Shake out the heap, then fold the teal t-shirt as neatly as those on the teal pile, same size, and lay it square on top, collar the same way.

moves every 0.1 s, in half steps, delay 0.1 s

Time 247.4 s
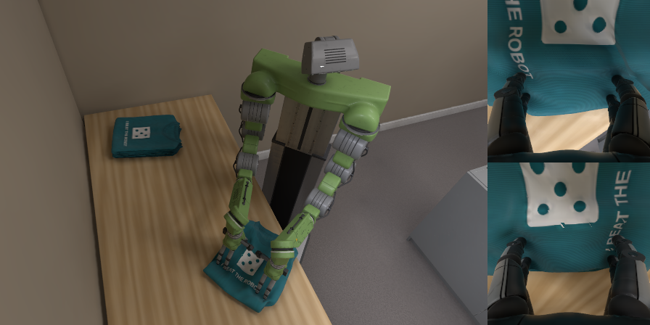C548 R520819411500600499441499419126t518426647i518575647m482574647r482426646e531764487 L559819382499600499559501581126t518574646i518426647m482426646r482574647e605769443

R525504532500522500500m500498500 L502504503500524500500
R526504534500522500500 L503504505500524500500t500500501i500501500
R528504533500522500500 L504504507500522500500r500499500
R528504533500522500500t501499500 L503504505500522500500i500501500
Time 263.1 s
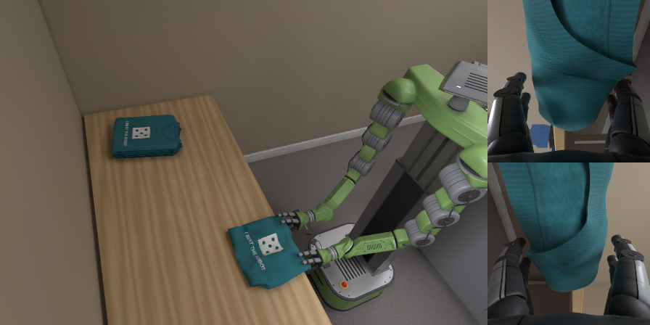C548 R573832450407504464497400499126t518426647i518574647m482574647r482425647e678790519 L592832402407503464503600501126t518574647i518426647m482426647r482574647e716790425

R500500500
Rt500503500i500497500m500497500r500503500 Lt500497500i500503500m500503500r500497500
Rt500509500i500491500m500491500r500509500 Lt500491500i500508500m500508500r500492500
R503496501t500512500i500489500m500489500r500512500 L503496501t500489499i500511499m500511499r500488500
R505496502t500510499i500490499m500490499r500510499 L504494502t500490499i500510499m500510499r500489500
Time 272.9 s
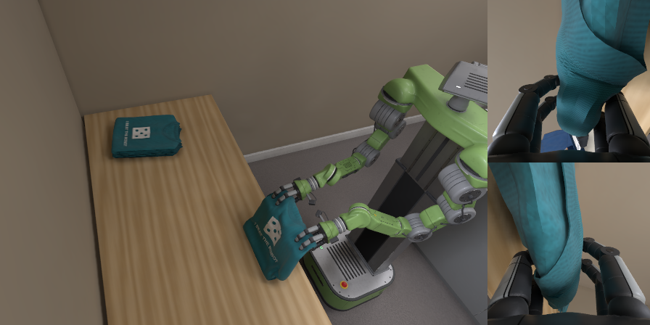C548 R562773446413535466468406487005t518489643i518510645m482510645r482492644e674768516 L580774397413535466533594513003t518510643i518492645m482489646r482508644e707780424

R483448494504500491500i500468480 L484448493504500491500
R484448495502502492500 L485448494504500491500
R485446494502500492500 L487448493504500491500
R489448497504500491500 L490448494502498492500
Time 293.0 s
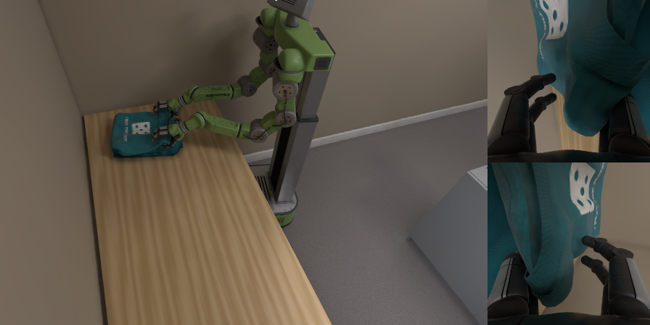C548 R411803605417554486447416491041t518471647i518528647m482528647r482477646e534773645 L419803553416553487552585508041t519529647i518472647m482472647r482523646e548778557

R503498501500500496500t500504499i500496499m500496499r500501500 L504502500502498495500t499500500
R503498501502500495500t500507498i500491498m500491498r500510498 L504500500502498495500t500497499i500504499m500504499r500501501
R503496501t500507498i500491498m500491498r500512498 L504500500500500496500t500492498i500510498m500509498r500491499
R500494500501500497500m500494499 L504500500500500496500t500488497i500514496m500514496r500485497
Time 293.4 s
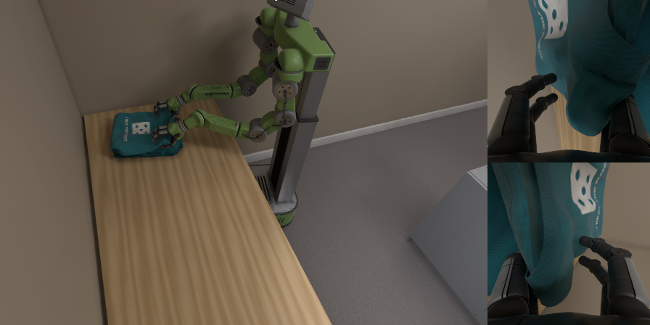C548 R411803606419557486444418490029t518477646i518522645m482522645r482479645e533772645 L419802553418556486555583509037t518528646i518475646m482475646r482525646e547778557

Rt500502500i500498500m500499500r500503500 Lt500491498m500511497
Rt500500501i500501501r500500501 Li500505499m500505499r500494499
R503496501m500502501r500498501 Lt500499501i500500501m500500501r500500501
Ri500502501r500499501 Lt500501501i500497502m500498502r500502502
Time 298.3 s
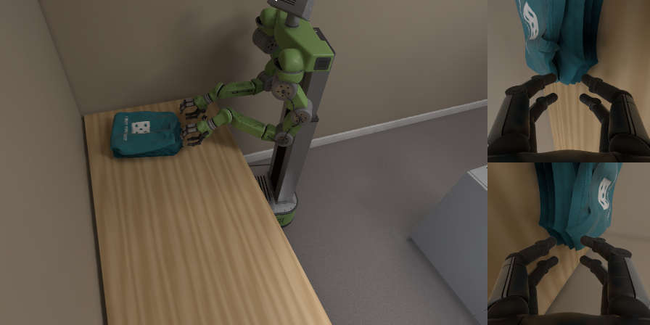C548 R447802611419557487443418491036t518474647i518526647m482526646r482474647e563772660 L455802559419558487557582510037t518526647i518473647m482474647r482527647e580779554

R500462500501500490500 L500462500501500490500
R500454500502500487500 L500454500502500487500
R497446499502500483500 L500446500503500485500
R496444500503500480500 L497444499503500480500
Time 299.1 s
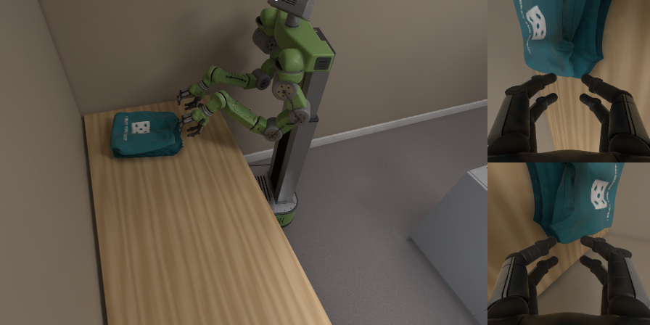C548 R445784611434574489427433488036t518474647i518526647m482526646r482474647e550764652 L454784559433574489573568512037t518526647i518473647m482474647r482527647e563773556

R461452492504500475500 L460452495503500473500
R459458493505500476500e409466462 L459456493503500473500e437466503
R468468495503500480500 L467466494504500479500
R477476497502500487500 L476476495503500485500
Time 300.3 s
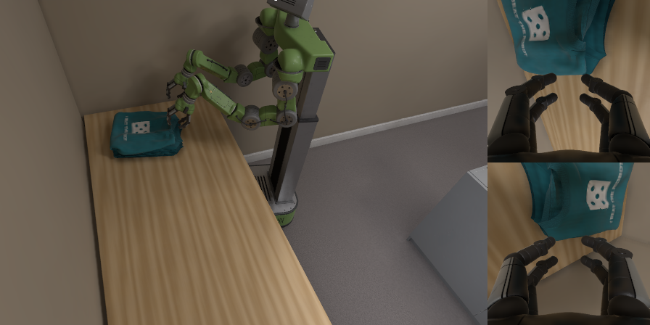C548 R435772610454588492413453486042t518471647i518529647m482529647r482472647e526753641 L443772557454589493588546511037t518526647i518473647m482474647r482527647e536758558

R516494512t500483500i500518500m500518500r500482500 L498504513489530493500
R517494513499500503500t500483500i500519500m500519500r500481500 L498506513489532493500
R519494512t500482500i500518500m500518500r500481500 L498508513488532491500
R518494511t500482499i500518499m500518499r500482499e510510506 L498506513488532491500e489494501
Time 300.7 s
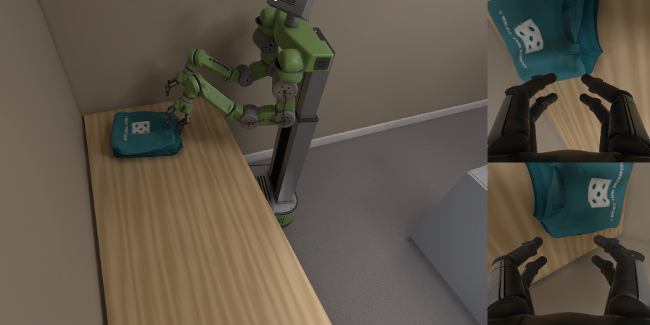C548 R437771612453588492413452485084t518450647i518550647m482550647r482451647e528754643 L442774560458591495590542490037t518526647i518473647m482474647r482527647e534757558

R518496511t500483499i500518499m500518499r500482499e506512503 L498508513488532491500
R519496512501500502500t500491500i500513499 L498508513489532493500
R519496512t500496501m500507500r500493500 L498510513487532493500
R519496512t500496500 L498510513486532492500
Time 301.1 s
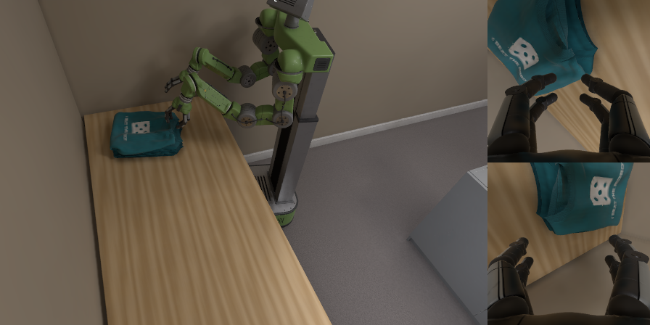C548 R440770614452587492414451485126t518429646i518572646m482572646r482428646e531756644 L441776562463593496588534466037t518526647i518473647m482474647r482527647e531756559

R519498512t500498499 L498512513488532491500
R519498512499500503500 L497510511488532491500
R520498512t501500500 L497512511489532493500
R520498512 L497512511489532493500
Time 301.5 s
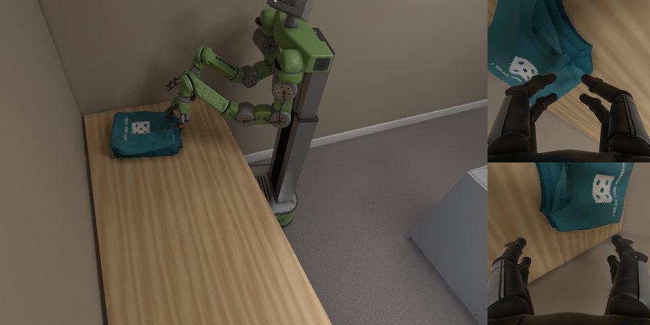C548 R444770616451587492415450485126t518426646i518574646m482574646r482426647e535757646 L440778565468594496579524443037t518526647i518473647m482474647r482527647e528756560

R520498512 L499514510491532492500
R520500512500502500500 L499514510493534492500
R520500512499502503500 L497514511493534492500
R520500512 L497516511493534492500
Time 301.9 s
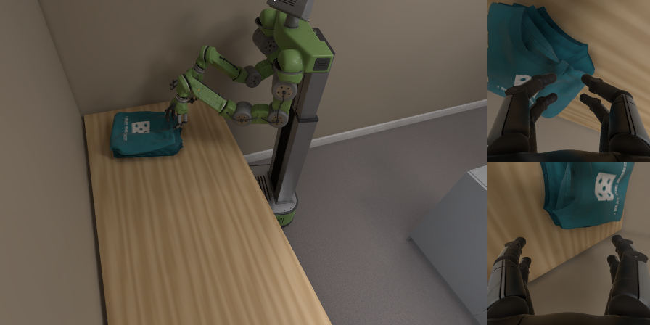C548 R448770619450586492415449486126t519426646i518574646m482574646r482426647e539758648 L440782567472596496564516425037t518526647i518473647m482474647r482527647e526755561

R523500512 L499516510493532492500
R523498512 L499518510493532492500
R523498512501500502500 L499518510493534492500
R521500513 L499520510493534492500
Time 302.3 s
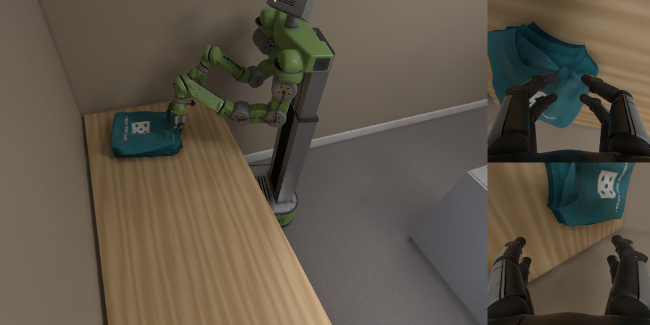C548 R452770621449586492416448486126t519426646i518574646m482574646r482426647e543759650 L439785569477597497545508411037t518526647i518473647m482474647r482527647e523755562

R520500512 L499518510494532494500
R519500510498500501500 L498516508494528494500
R516500507 L498514505495522496500
R513500507 L500510504496516498500
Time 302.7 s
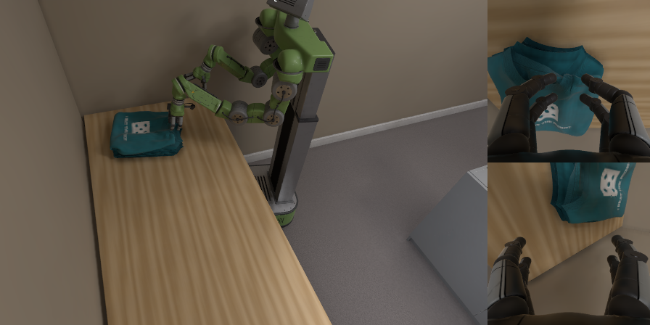C548 R456770624448585492416447486126t519426646i518574646m482574646r482426647e548760651 L438789571482598498524502403037t518526647i518473647m482474647r482527647e521756563

R506498503501500502500
hold
L502498499500500500500
hold
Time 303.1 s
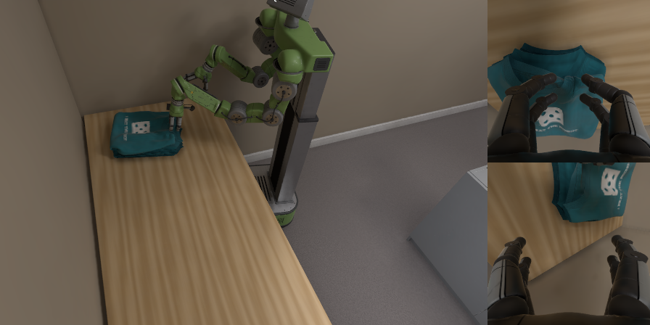C548 R457770625447584492417446486126t519426646i518574646m482574646r482426647e550761652 L438791572483598497517500401037t518526647i518473647m482474647r482527647e520756563

L503500501
L503504501
L502510499
L500518500
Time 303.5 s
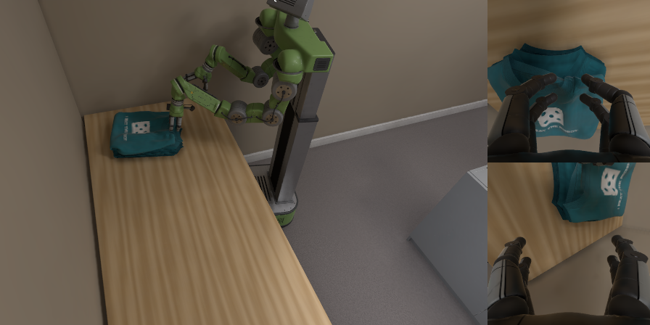C548 R457770625447584492417447486126t519426646i518574646m482574646r482426647e549761652 L438791572483598497517500401037t518526647i518473647m482474647r482527647e520756563

L500524500
L499528498
L499528498500502500500
L499528498
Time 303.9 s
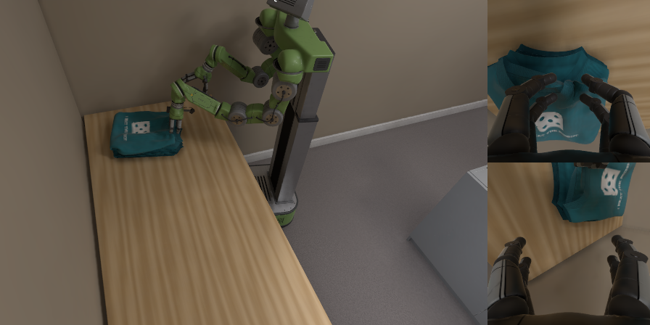C548 R457770625447585492417447486126t519426646i518574646m482574646r482426647e549761652 L438796572483599497517500401037t518526647i518473647m482474647r482527647e521758563

L500526500
L500520500
L502514499
hold
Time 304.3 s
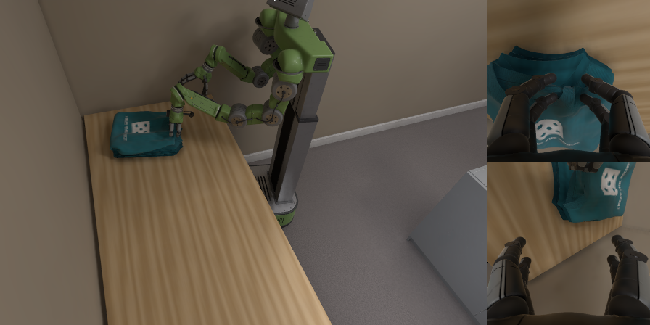C548 R457770625447585492417447486126t519426646i518574646m482574646r482426647e549761652 L437802572483599497516500401037t518526647i518473647m482474647r482527647e521761563

hold
hold
hold
Lt500495500i500505500m500506500r500494500
hold
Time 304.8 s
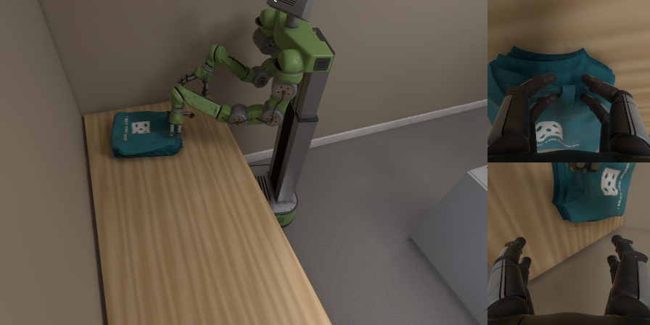C548 R457770625447585492417447486126t519426646i518574646m482574646r482426647e549761652 L437803572483599497516500401037t518526647i518473647m482474647r482527647e521761563

Lt500495500i500505500m500506500r500494500
Lt500495500i500505500m500506500r500494500
Lt500495500i500505500m500506500r500494500
Lt500495500i500505500m500506500r500494500
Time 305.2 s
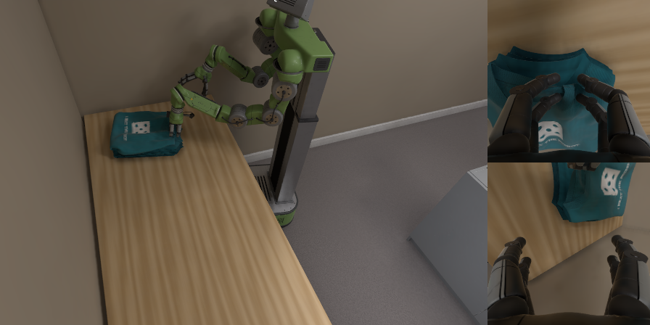C548 R457770625447584492417447486126t519426646i518574646m482574646r482426647e549761652 L437803572483599497516500401023t518519647i518480647m482481647r482519647e521761563

Lt500495500i500505500m500506500r500493500
Lt500495500i500505500m500506499r500493499
Lt500495500i500505500m500507499r500493499
Lt500495500i500505500m500506499r500493499
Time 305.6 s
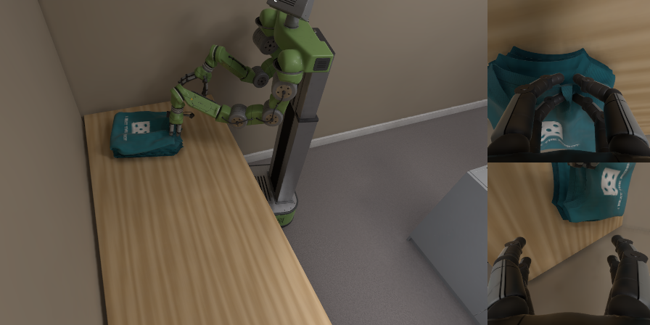C548 R457770625447585492417447486126t519426646i518574646m482574646r482426647e549761652 L437803572483599497516500401011t518513647i518486647m482487647r482513647e521761563

Lt500495500i500505500m500506500
Lt500495500i500505500m500506500r500494500
Lt500495500i500506500m500507499r500493499
Lt500495500i500506500m500509499r500492499
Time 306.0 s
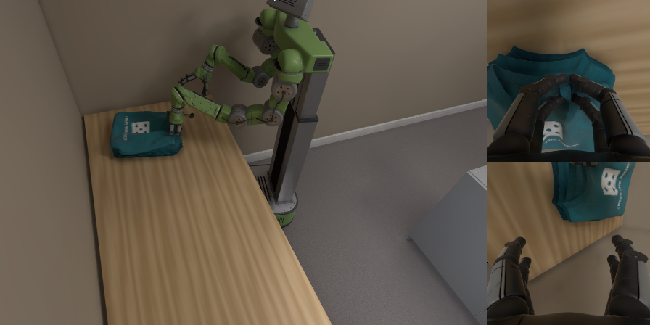C548 R457770625447584492417447486126t519426646i518574646m482574646r482426647e549761652 L437803572483599497516500401000t518506647i518491647m482490648r482510648e521761563

Lt500494499i500506499m500505498r500495498
Lt500495499i500508499
Lt500492496i500512494m500515493r500485493
Lt500484491i500525486m500528486r500472486
Lt500475485i500535476m500539476r500462476
Lt500473483i500538473m500541472r500459472
Lt500474483m500541472
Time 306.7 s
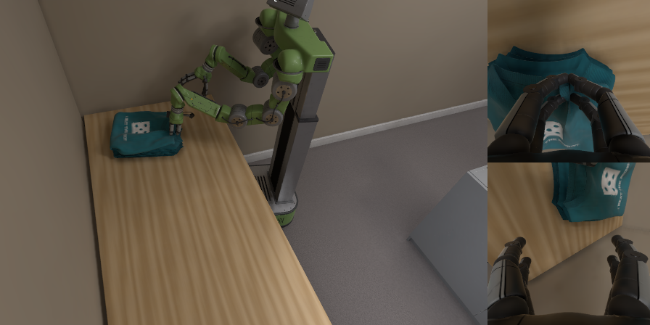C548 R457770625447584492417447486126t519426646i518574646m482574646r482426647e549761652 L437803572483599497516500401000t518503647i518494648m482491648r482509648e521761563

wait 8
L503496501
L504494500
L506490499
L505486497498500501500
L505484497
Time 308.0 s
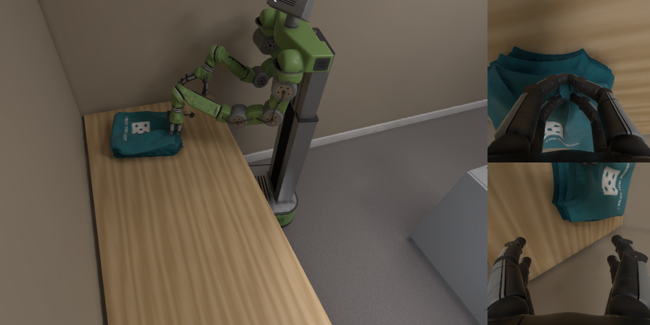C548 R457770625447585492417447486126t519426646i518574646m482574646r482426647e549761652 L437802572483599497516500401000t518503647i518494648m482491648r482509648e522761563

L505484497
L505486497
L506490499
L504494500
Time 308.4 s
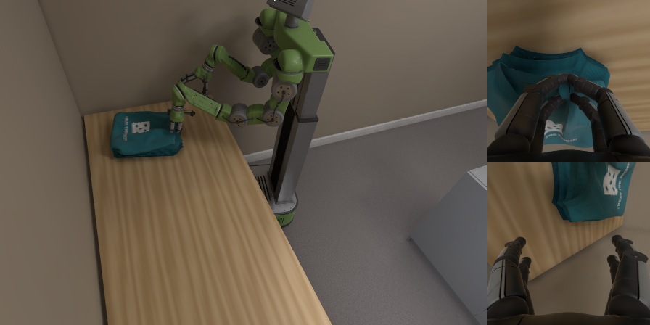C548 R457770625447585492417447486126t519426646i518574646m482574646r482426647e549761652 L438799571483598497516499401000t518503647i518494648m482491648r482509648e522760563

hold
hold
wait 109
Lt500500496i500507495
Lt500509498i500494499
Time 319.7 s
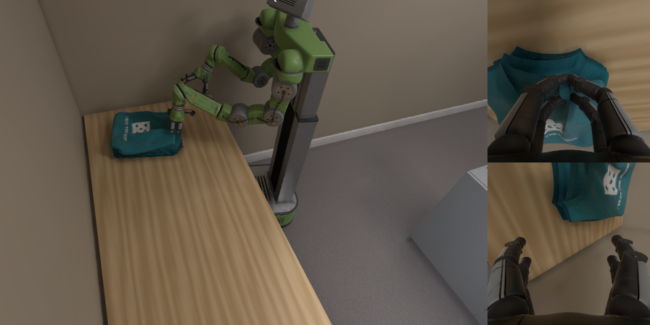C548 R457770625447585492417447486126t519426646i518574646m482574646r482426647e549761652 L438798571483598497516499401000t518503647i518494648m482491648r482509648e522760563

Lt500510499
Lt500514501i500494499
Lt500516501i500493499
Lt500515501i500492500
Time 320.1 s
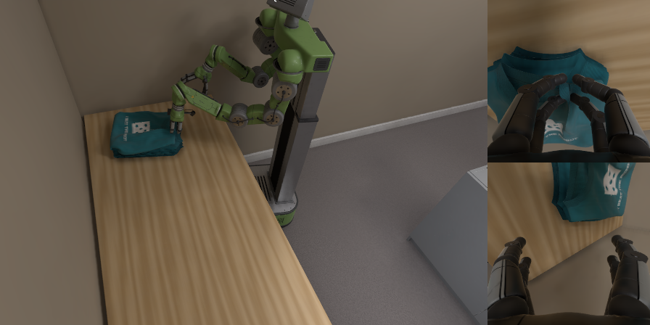C548 R457770625447585492417447486126t519426646i518574646m482574646r482426647e549761652 L438798571483598497516499401010t518515645i518489646m482491648r482509648e522760563

Li500490501
Li500490501
Li500490501
Li500492500
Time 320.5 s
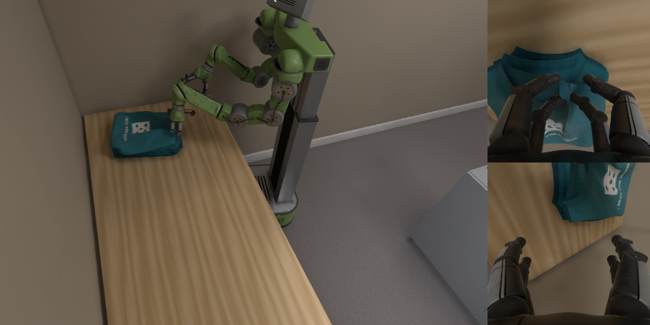C548 R457770625447585492417447486126t519426646i518574646m482574646r482426647e549761652 L438798571483598497516499401034t518529646i518479646m482491648r482509648e522760563

hold
Li500497500
hold
L503498498502500499500
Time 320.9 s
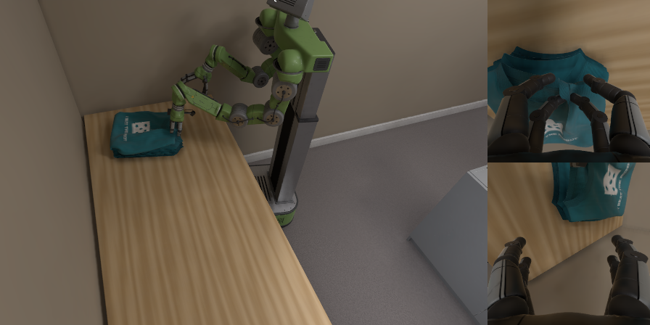C548 R457770625447585492417447486126t519426646i518574646m482574646r482426647e549761652 L438798571483598497516499401042t518529646i518471646m482491648r482509648e522760563

L507500496502500496500
L509500495502498492500
L510500494501498490500
L512500493502500487500
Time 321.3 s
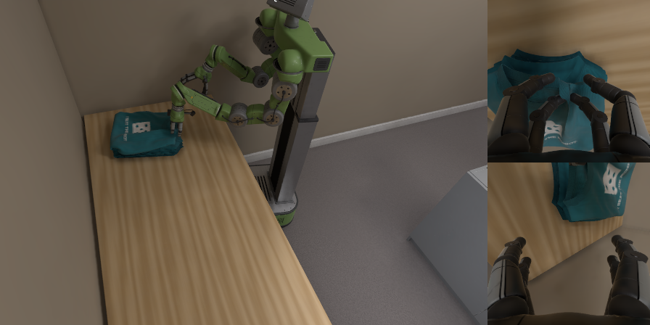C548 R457770625447584492417447486126t519426646i518574646m482574646r482426647e549761652 L439798571487599498517500401043t518529646i518471646m482491648r482509648e522759562

L517500493502500487500
L514500492502500487500
R504498500 L514500492502500487500
L511500496501500490500
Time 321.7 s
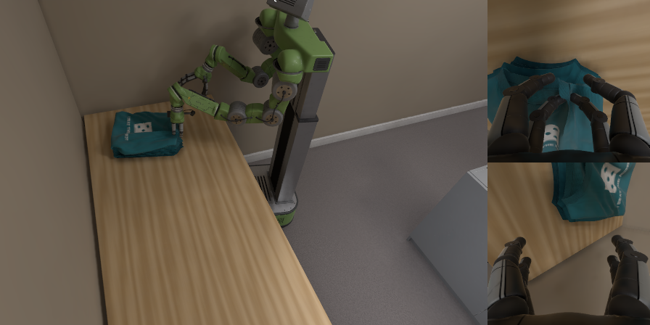C548 R457770625447584492417447486126t519426646i518574646m482574646r482426647e549761652 L442799569496600499517500401043t518529646i518471646m482491648r482509648e520756561

L508500498502500495500
L506500499501500497500
hold
hold
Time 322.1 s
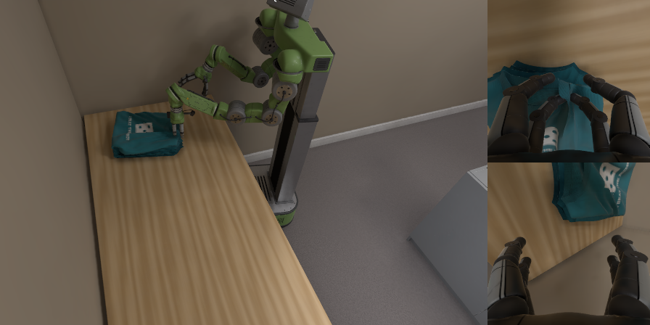C548 R457770625447585492417447486126t519426646i518574646m482574646r482426647e550761652 L443799569499600500517500401043t518529646i518471646m482491648r482509648e519754561

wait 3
L502500499
L503502498
L504506495
L504508495
L504510495
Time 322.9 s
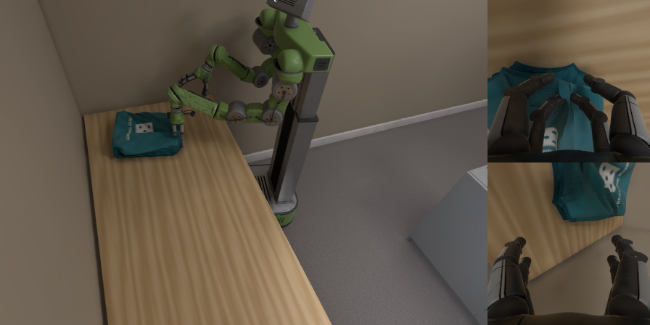C548 R457770625447585492417447486126t519426646i518574646m482574646r482426647e550761652 L444800568499600500517500401043t518529646i518471646m482491648r482509648e519755561

L506510494
L506512494
L504510495
L502508496501500497500
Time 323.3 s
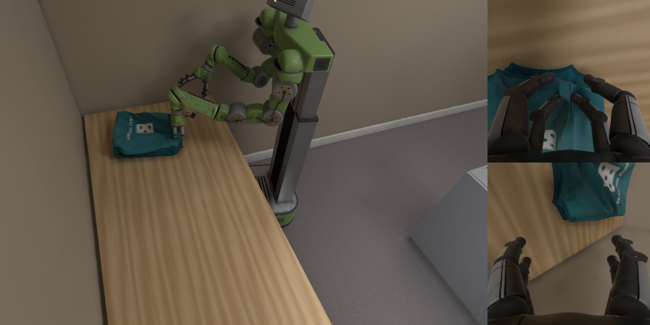C548 R457770625447585492417447486126t519426646i518574646m482574646r482426647e550761652 L444802567499600500517500401043t518529646i518471646m482491648r482509648e520756560

L503504498
hold
L504500500
hold
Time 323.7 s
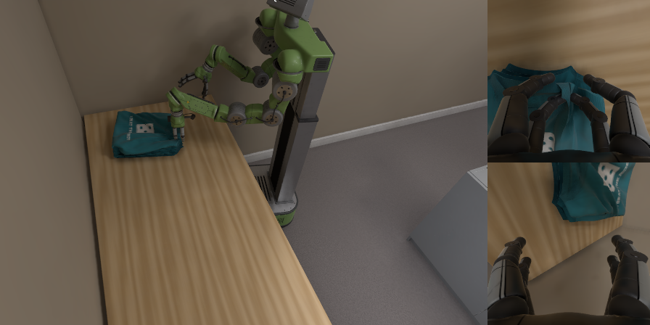C548 R457770625447585492417447486126t519426646i518574646m482574646r482426647e550761652 L444804567501600500517500401043t518529646i518471646m482491648r482509648e519756560

hold
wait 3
Lt500495500i500505500m500506493r500494493
Lm500478497r500521497
Li500504500m500475496r500524496
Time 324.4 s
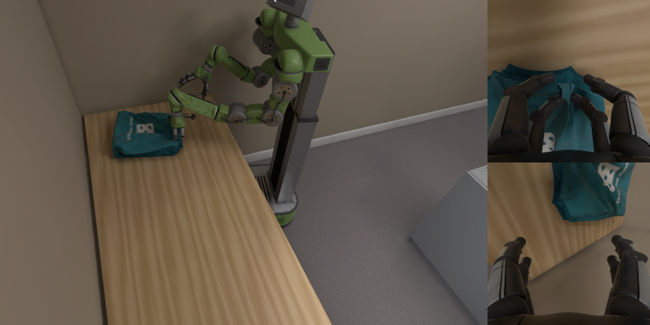C548 R457770625447585492417447486126t519426646i518574646m482574646r482426647e550761652 L444804567501600500517500401041t518528646i518472646m482491648r482509648e520756560

Lm500475499r500523499
Lm500494501r500505501
Lm500504502r500496502
Lm500508502r500493502
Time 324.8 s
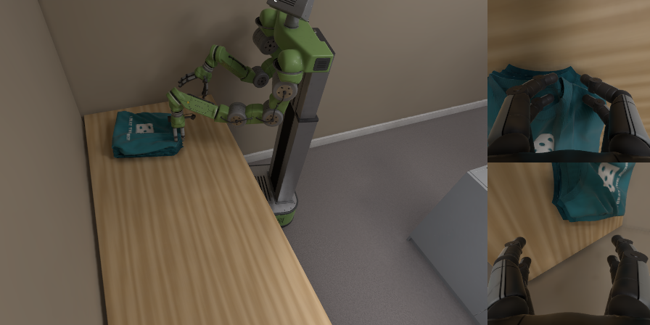C548 R457770625447584492417447486126t519426646i518574646m482574646r482426647e550761652 L445804567501600500517500401033t518525646i518475646m482467645r482531645e520757560

hold
hold
hold
hold
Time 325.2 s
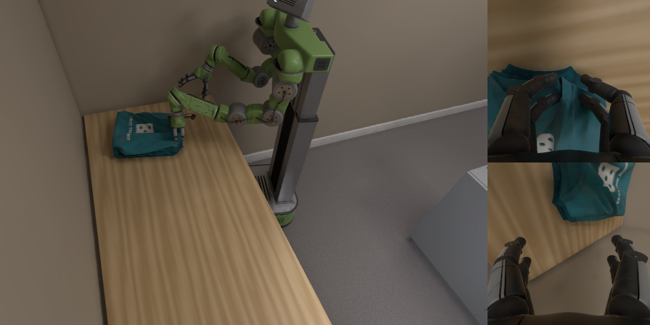C548 R457770625447585492417447486126t519426646i518574646m482574646r482426647e550761652 L445804567501600500517500401033t518525646i518476646m482475647r482525647e519756560

Lt500501500i500499500m500499500r500501500
L502492499499500503500t500506500i500493500m500494500r500507500
L502482499t500512500i500488500m500488500r500512500
L503472501498502505500t500516500i500484500m500484500r500516500
L505466502499502507500t500517500i500482500m500482500r500518500
L507460501498500508500t500517500i500482500m500482500r500518500
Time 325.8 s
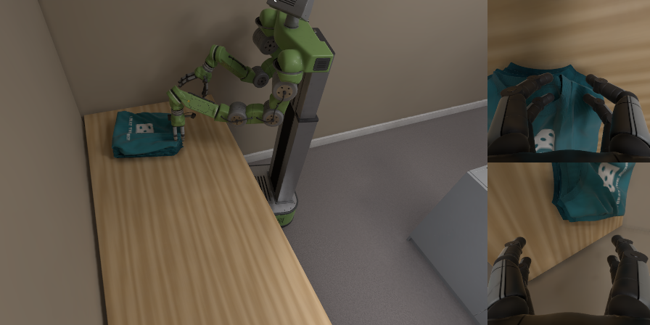C548 R457770625447585492417447486126t519426646i518574646m482574646r482426647e550761652 L444801567499600500516500401055t518536647i518465647m482465647r482535647e520756560

L505456502499500510500t500517500i500482500m500481500r500518500
L507456505498500513500t500517500i500482500m500482500r500518500
L508458507497500515500t500518500i500482500m500482500r500518500
L509458511497500515500t500514500i500484499m500484499r500516499
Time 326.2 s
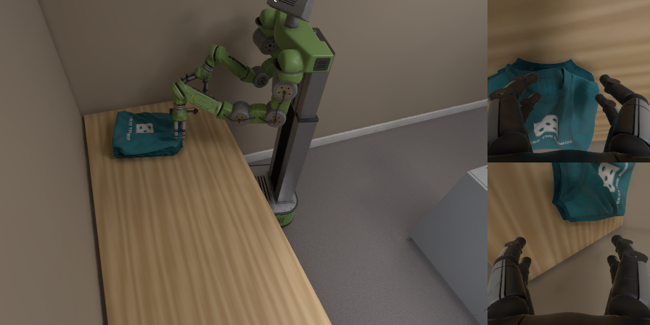C548 R457770625447585492417447486126t519426646i518574646m482574646r482426647e550761652 L445792567491600499516500401100t518558647i518442647m482442647r482558647e524755560

L511458515497500515500t500507500
L513460518497500515500t500505500i500495500
L513466518498500513500m500499500
L509474516499500510500
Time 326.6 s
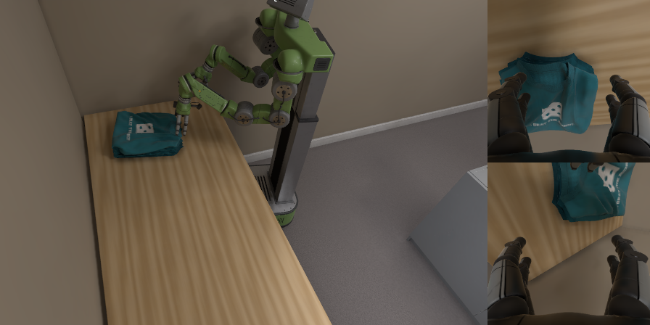C548 R457770625447585492417447486126t519426646i518574646m482574646r482426647e550761652 L447784570479598497516500401126t518573647i518426646m482426646r482574646e529755562

L508482509499500507500
L506490506t500499500
L504496502498500501500
hold
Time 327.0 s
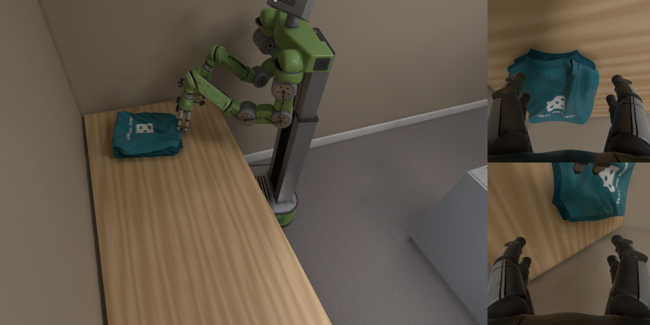C548 R457770625447585492417447486126t519426646i518574646m482574646r482426647e550761652 L448780572474596496516500401126t518575647i518426647m482426646r482574646e531756563

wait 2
L502498499
hold
L501498497
hold
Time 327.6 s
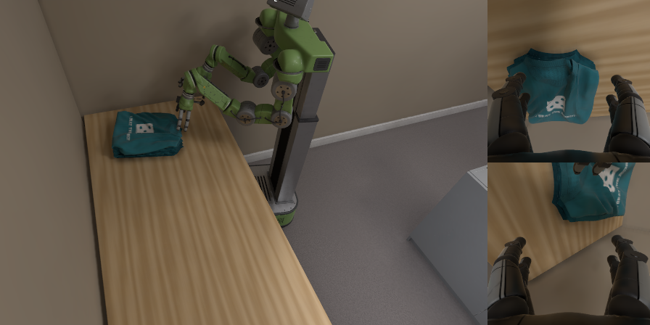C548 R457770625447584492417447486126t519426646i518574646m482574646r482426647e550761652 L448780572474596495516500401126t518574647i518426647m482426646r482574646e531756563

hold
hold
R494500494501500497500t500506500i500493500m500494500r500506500 L507496496
R484502488502500495500t500512500i500488500m500488500r500511500 L514492492501500502500
R475504480501500490500t500512500i500488500m500488500r500511500 L520488486500500504500
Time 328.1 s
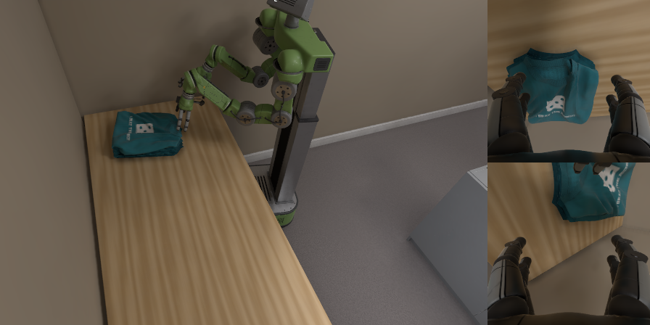C548 R457770624448585492416447486126t519427647i518572647m482572647r482428647e549760652 L448779572474596495516500401126t518574647i518426647m482426646r482574646e531756563

R467508475500498488500t500509500i500488500m500489500r500510499 L524484482
R461510472502498487500t500506500i500495500m500490500r500510499e470488487 L527482478499500503500e518508492
R458512471502500487500t500505500i500495500m500496500r500504500 L528480477498500505500e521508493
R455512470503500485500t500505500i500495500m500496500r500505500 L528482477498498505500
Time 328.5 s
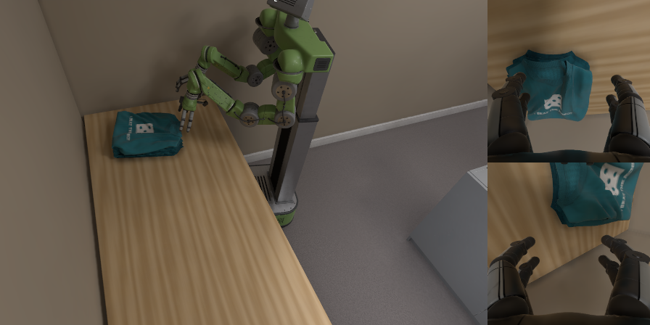C548 R450772620455589492412454485100t519441647i518557647m482557647r482442647e540757648 L452776568471596496516500401126t518574647i518426647m482426646r482574646e535757561

R457514469503500485500t500498500i500493500m500495500r500507500 L528484477500498504500
R458518471502500487500t500507501i500480500m500480500r500521500 L527488478499500503500
R458516471502500487500t500501500i500499500m500499500r500501500e431502472 L525488479498500504500e530494492
R458516471502500487500t500503500i500505500r500495500 L524490482498500504500e530494492
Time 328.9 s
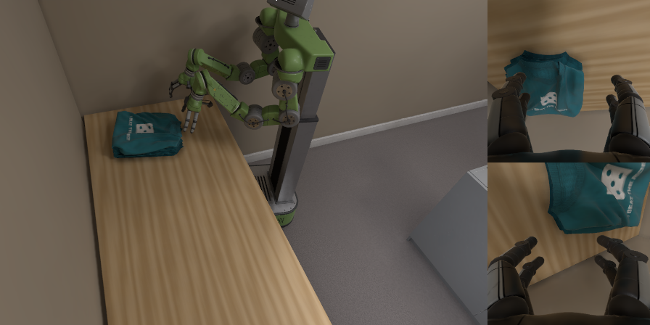C548 R441775614465594495408465485088t519444647i518548647m482548647r482452647e527750643 L458773564468594495516501401126t518574647i518426647m482426646r482574646e541758559

R456518472502498487500t500499499 L524492482500500504500e526502492
R455520470500500488500 L524492482500500504500e521506493
R455522468500500488500 L525494479499500503500e521508493
R452524468501500490500m500501500e466484485 L525492479498500504500e520508495
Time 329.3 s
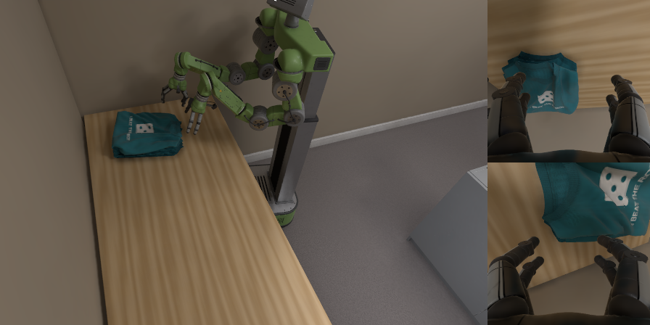C548 R432780608475597496405475484090t519447647i518552647m482552647r482448647e514748637 L462772559464593495516501401126t518574647i518426647m482426646r482574646e547758558

R453526469501500490500 L524492482498500505500
R455528470502500487500 L522494483
R457530473502500487500 L519496485499500503500
R465534478501500490500 L515496487499500503500
